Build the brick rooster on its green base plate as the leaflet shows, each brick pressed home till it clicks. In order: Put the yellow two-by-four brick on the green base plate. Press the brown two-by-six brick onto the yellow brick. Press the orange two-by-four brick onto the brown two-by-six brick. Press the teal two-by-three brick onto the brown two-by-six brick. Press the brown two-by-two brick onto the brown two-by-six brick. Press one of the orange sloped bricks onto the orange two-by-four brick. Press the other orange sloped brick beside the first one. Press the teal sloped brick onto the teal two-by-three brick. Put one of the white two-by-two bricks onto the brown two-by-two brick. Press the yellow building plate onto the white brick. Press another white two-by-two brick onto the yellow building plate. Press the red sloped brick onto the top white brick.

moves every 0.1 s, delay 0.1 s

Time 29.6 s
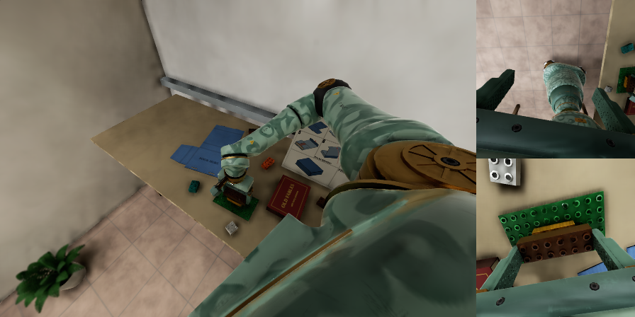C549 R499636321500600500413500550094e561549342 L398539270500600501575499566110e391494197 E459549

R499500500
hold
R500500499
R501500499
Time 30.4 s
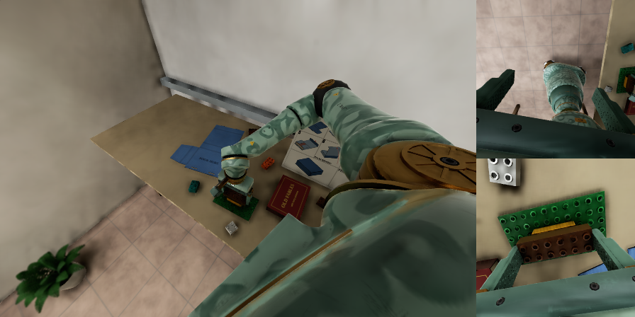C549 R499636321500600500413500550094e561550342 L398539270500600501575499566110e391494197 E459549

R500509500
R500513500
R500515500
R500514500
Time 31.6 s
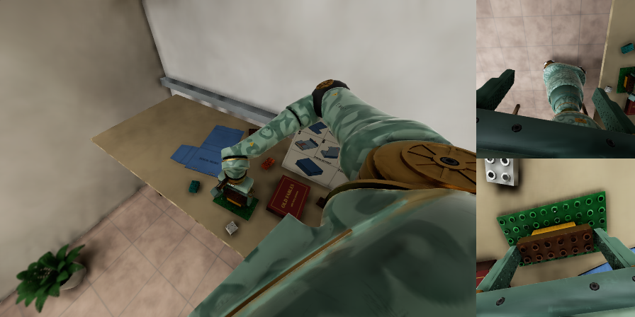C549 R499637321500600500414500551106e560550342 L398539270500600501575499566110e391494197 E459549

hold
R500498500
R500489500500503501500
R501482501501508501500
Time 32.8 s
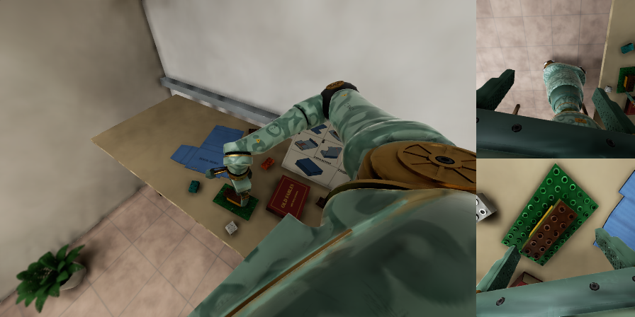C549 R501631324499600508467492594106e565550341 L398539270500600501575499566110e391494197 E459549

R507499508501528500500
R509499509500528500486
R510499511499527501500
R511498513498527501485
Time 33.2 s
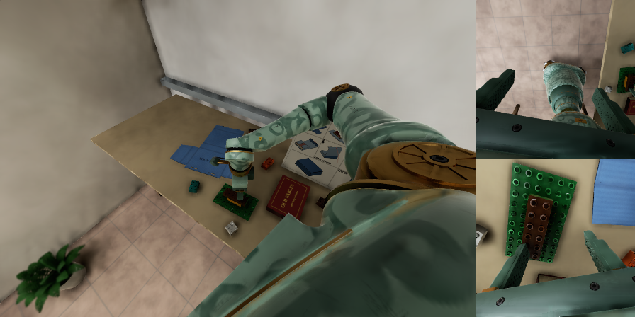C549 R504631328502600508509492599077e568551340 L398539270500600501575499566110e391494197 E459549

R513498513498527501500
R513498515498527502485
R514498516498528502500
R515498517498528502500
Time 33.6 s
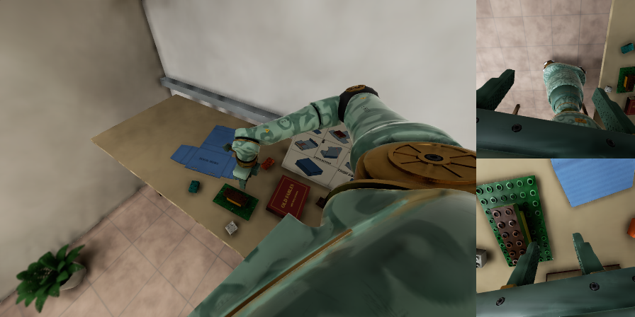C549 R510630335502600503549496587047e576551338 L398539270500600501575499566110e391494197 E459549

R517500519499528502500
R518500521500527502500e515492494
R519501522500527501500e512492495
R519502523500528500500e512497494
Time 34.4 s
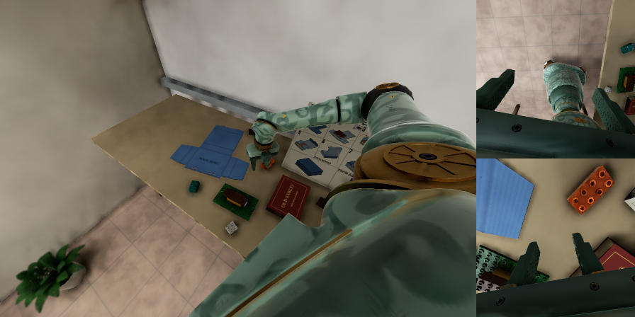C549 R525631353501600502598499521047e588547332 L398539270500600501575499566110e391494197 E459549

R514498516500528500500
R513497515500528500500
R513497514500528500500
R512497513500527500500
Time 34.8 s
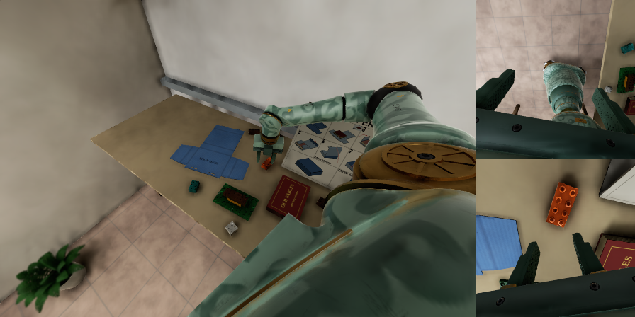C549 R531630360501600501598499478047e591546331 L398539270500600501575499566110e391494197 E459549

R511497513500527501500
R510499512500526501500
R508507509500520500500
R505514505500512500500
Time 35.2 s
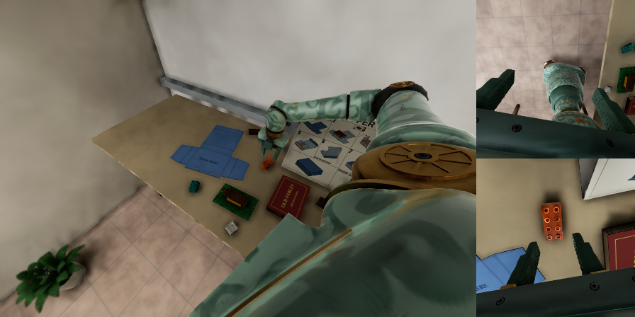C549 R536629365500600500581500442047e592546330 L398539270500600501575499566110e391494197 E459549

R502511502500505500500
hold
hold
hold
R500510502500502500500
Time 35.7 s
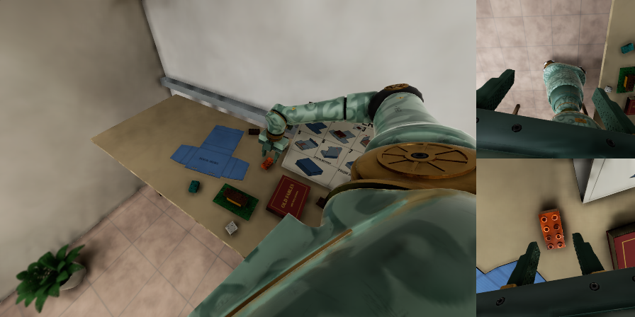C549 R537633366500600500577500436047e591547330 L398539270500600501575499566110e391494197 E459549

R500521504500504500500
R500525503
R500521501
R500512500
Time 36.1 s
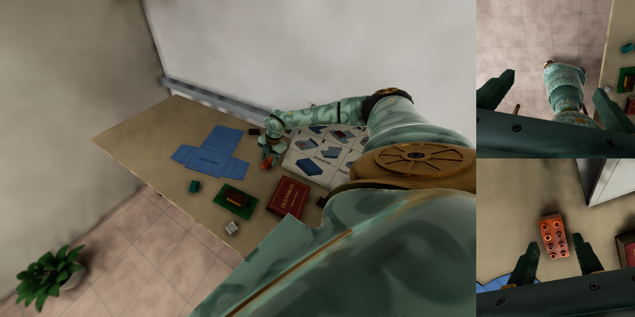C549 R537640367500600500575500434047e589550331 L398539270500600501575499566110e391494197 E459549

R500503500
hold
R500500499501501500460
R500500499500501500460
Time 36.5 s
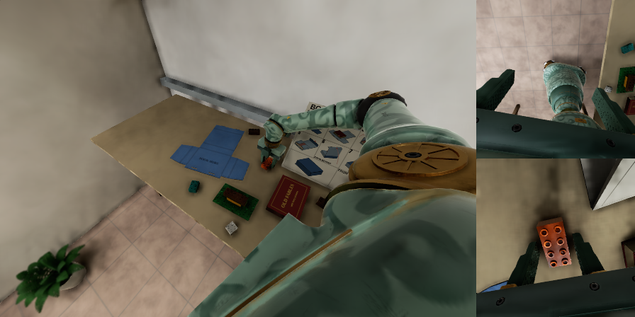C549 R537644368500600500575500434047e588552332 L398539270500600501575499566110e391494197 E459549

R501499500500500500467
hold
hold
hold
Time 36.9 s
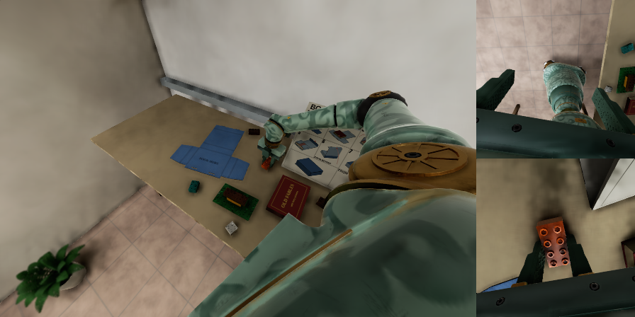C549 R537644368500600500574500433030e588552331 L398539270500600501575499566110e391494197 E459549

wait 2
R499488499
R496476495500499500500
R486475481500498500500
R475480468500496500500
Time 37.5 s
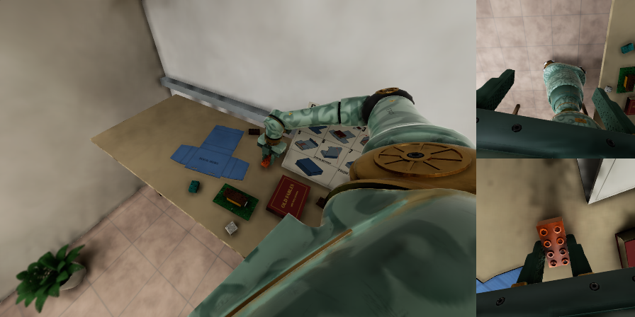C549 R535637366500600501575501434030e589550331 L398539270500600501575499566110e391494197 E459549

R468484460500495500500e494498504
R465487458499495500500e489500507
R466488457499494500500
R467488457499494500500
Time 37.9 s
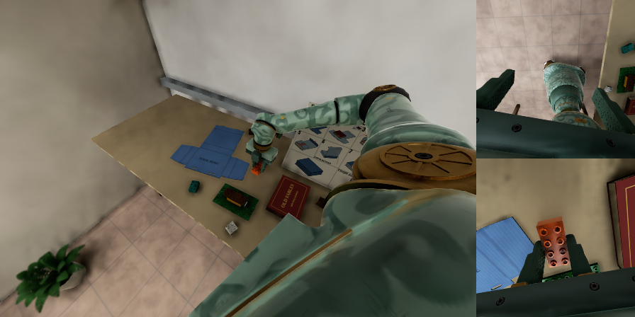C549 R521631349500600501580500439030e588549332 L398539270500600501575499566110e391494197 E459549

R466488458500495500500
R466488458500495500500
R466489458500494500500
R469493461499495500500
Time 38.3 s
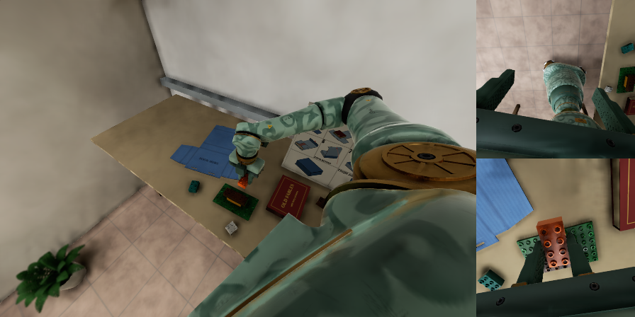C549 R507626331500600501584500446030e578552337 L398539270500600501575499566110e391494197 E459549

R480507474499497500500e475510506
R492519489
R499515497
hold
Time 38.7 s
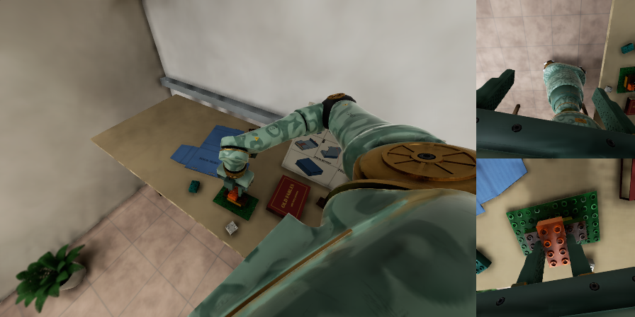C549 R499630321501600500586500450030e567557339 L398539270500600501575499566110e391494197 E459549

R500500500
hold
R500500500
R500502499
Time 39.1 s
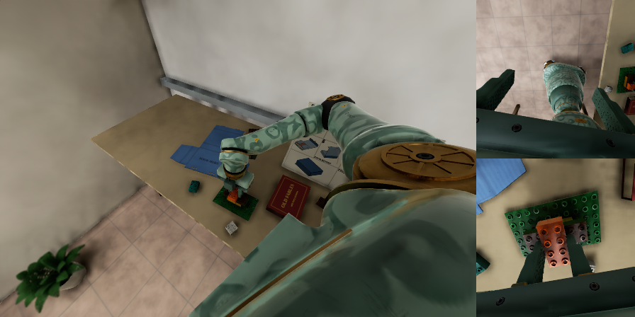C549 R499630321500600500586500450030e567558339 L398539270500600501575499566110e391494197 E459549

R499504498
R499504498
R500503499
R500501500
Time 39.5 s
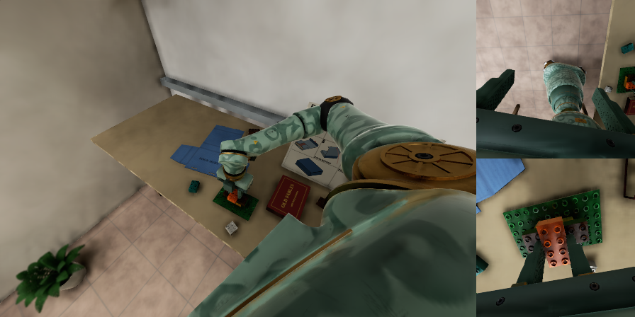C549 R499632321500600500586500450030e566559339 L398539270500600501575499566110e391494197 E459549

R499501500
hold
R500501499
R501501499
R502501499
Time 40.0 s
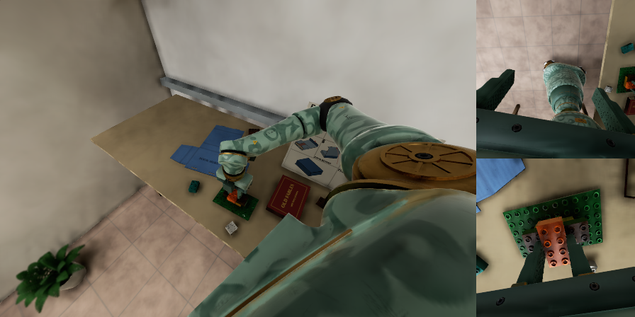C549 R498632321500600501586500450030e566559339 L398539270500600501575499566110e391494197 E459549

R502501500
R501502501
R500505501
R500508500
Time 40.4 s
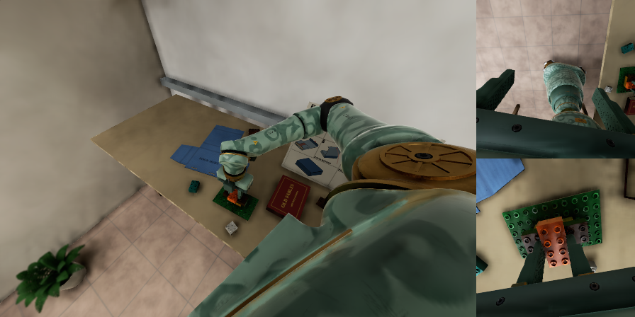C549 R499632321500600500586500450030e566559339 L398539270500600501575499566110e391494197 E459549

R500510500
R500510500
hold
hold
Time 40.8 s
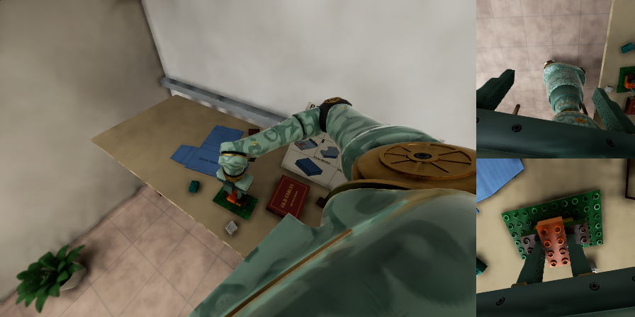C548 R498633322500600501586500450030e566559339 L398539270500600501575499566110e391494198 E459549

R500506500500499501500
R500502500
R500500500
R500500500500500500512
hold
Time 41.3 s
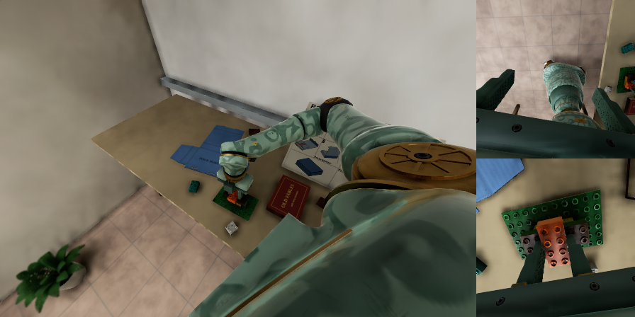C549 R499633321500600501587500450030e566559339 L398539270500600501575499566110e391494197 E459549

hold
hold
R500497499
R498484498
R492471496
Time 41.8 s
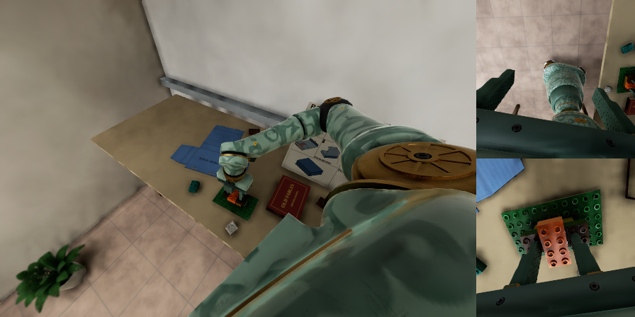C549 R499632321500600501587500450042e566559339 L398539270500600501575499566110e391494197 E459549

R477465487
R463466479
R462471480
R470478484e463492504
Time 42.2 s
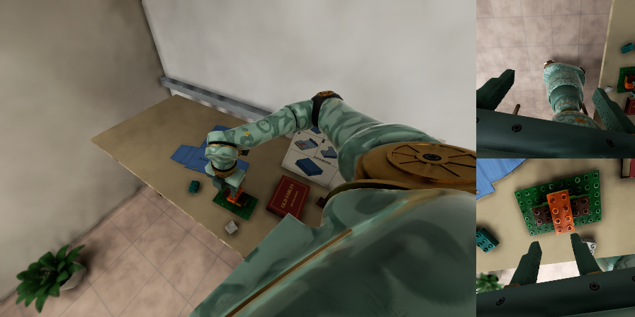C549 R489619316500600501587501450042e556556341 L398539270500600501575499566110e391494197 E459549

R485488491
R496496497
R500500499
hold
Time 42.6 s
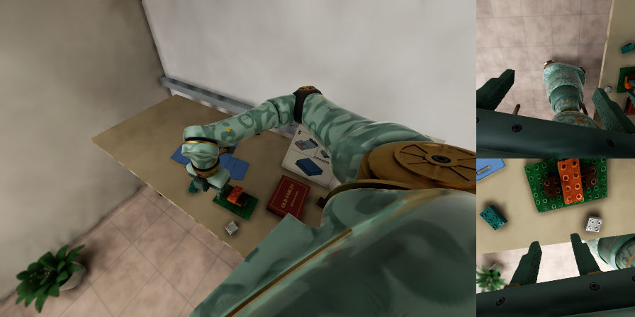C549 R481613312500600501587500450042e546554343 L398539270500600501575499566110e391494197 E459549

hold
hold
R501500500
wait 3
B499499497
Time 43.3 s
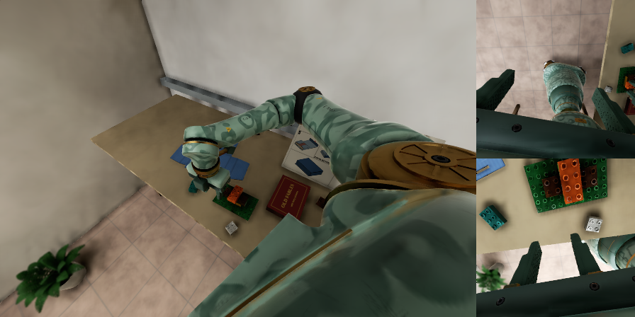C549 R481613312500600501587500450042e546554343 L398539270500600501575499566110e391494197 E459549

B497497487
R501500500 B492493472
B488489458
B484486447
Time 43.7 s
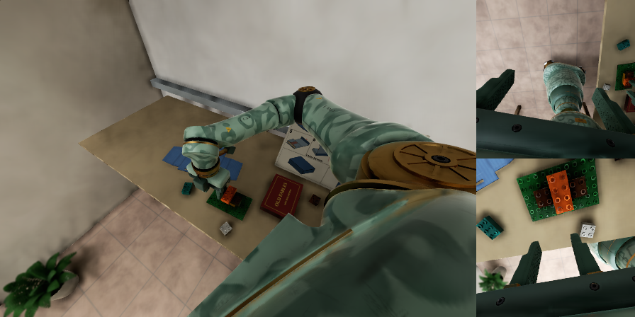C549 R481613312500600501587500450042e544554343 L398539270501600501575499566110e391494195 E459549

B481484437
B479483431
B478482428
B478482428
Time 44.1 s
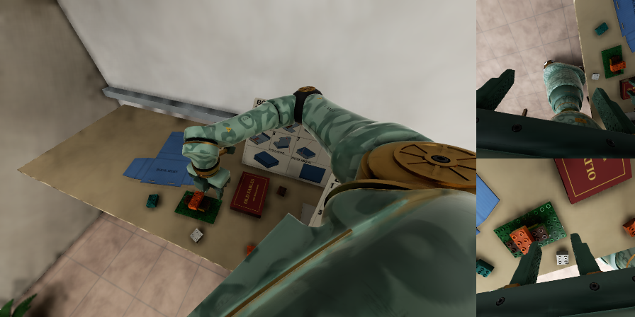C549 R481613312500600500587500450042e541554343 L398539270500600501575499566110e390494194 E459549

B480483431
B482485438
B484487447
B488490459
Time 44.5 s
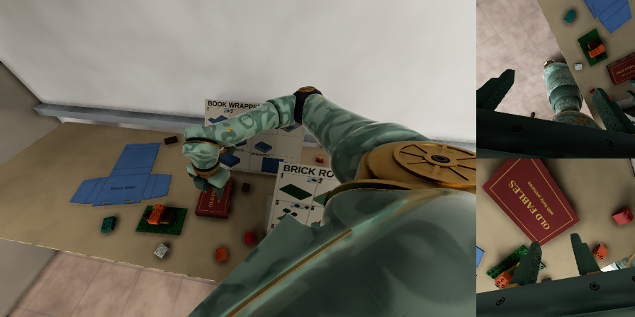C549 R481613312500600500587500450042e542554343 L398539270500600501575499566110e390494194 E459549

B492493473
B496497488
hold
hold
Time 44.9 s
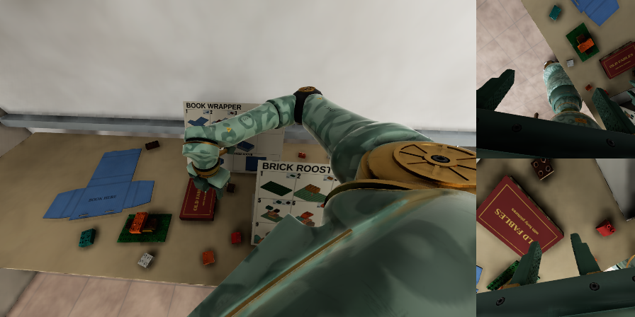C549 R481613312500600500587500450042e546554342 L398539270500600501575499566110e391494197 E459549

hold
hold
hold
hold
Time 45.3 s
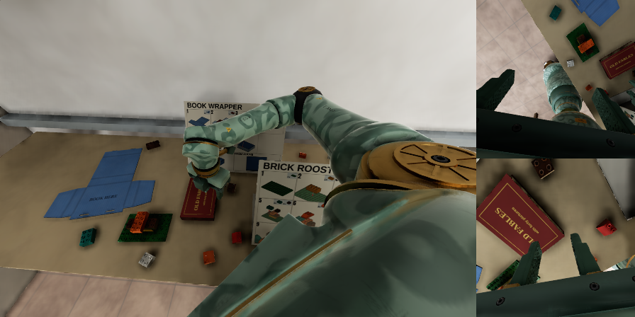C549 R481613312500600501587500450042e546554342 L398539270500600501575499566110e391494197 E459549

L497512502500501500496
L494525506500503500488
L490538509500505500500
L487547511500506500492
